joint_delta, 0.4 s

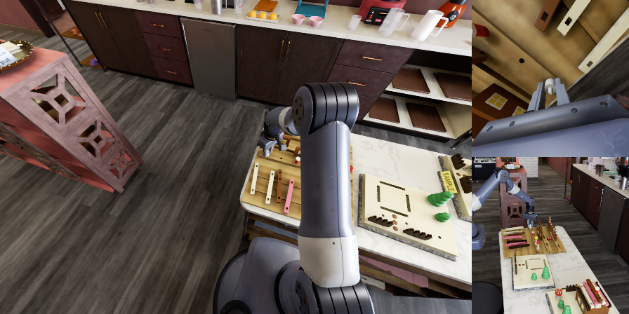R joints -26 58 72 0 50 145, 540 233 48, 0 0 -100, -87 48 0, 21. Torso joints 537. Base. Camera 9 181 751, 53 21 -82, 37 -93 0

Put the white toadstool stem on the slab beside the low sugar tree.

R499489502500509501497 B500500500
